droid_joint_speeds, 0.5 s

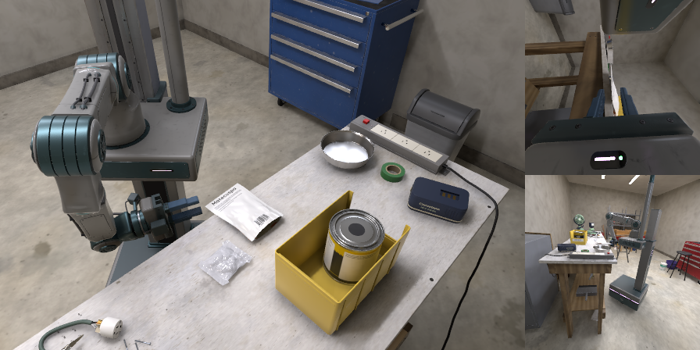R joints -13 73 -7 129 77 98 -116, 264 229 879, -33 94 10, -1 -11 99, 28. Torso joints 570. Camera 933 396 1589, -74 0 -67, -1 100 1

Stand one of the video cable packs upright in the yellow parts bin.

[-0.10, -0.04, 0.30, 0.07, 0.26, -0.20, 0.01, 0.77, -0.003]
